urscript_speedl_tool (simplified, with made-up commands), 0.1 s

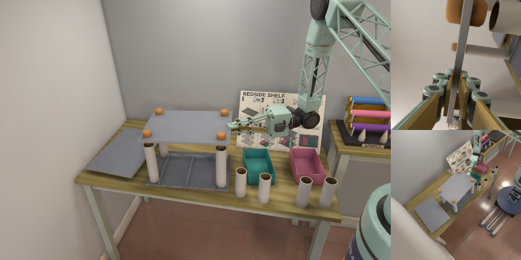R 128 621 980, -98 0 -19, 0 100 0, 10. Base. Camera 876, -3 54 84, 100 5 0

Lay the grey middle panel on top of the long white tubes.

speedl(in_tool([0.001, 0.047, 0.007, 0.07, -0.09, -0.04]), a=5)
rq_move(255)
set_base([0.000, 0.000, 0.00])
